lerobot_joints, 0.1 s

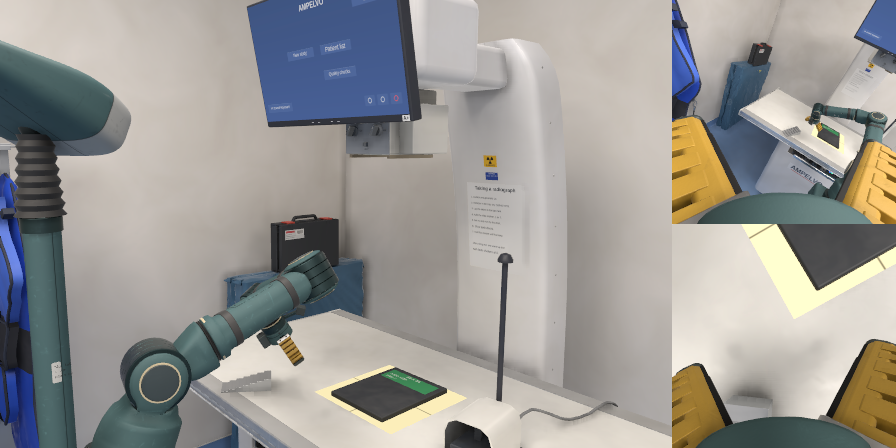R joints -76 -47 -105 107 79 -78 117, 303 -663 112, -18 -48 -86, -94 35 0, 87. L joints -29 -16 -49 96 56 89 101, 388 308 587, 35 -93 -7, -90 -35 24, 87. Torso joints 109. Camera -894 184 689, 76 -63 -14, -64 -77 0
{"right_j1.pos": -76.0, "right_j2.pos": -46.5, "right_j3.pos": -104.5, "right_j4.pos": 106.6, "right_j5.pos": 79.2, "right_j6.pos": -77.8, "right_j7.pos": 117.2, "right_grip.pos": 100, "left_j1.pos": -28.6, "left_j2.pos": -15.5, "left_j3.pos": -48.5, "left_j4.pos": 96.5, "left_j5.pos": 55.6, "left_j6.pos": 89.2, "left_j7.pos": 101.1, "left_grip.pos": 100, "t1.pos": 109.1}

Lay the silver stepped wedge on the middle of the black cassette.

{"right_j1.pos": -85.4, "right_j2.pos": -48.3, "right_j3.pos": -106.7, "right_j4.pos": 103.9, "right_j5.pos": 81.4, "right_j6.pos": -84.8, "right_j7.pos": 125.5, "right_grip.pos": 100, "left_j1.pos": -28.6, "left_j2.pos": -15.6, "left_j3.pos": -48.5, "left_j4.pos": 96.5, "left_j5.pos": 55.5, "left_j6.pos": 89.2, "left_j7.pos": 101.1, "left_grip.pos": 100, "t1.pos": 109.1}
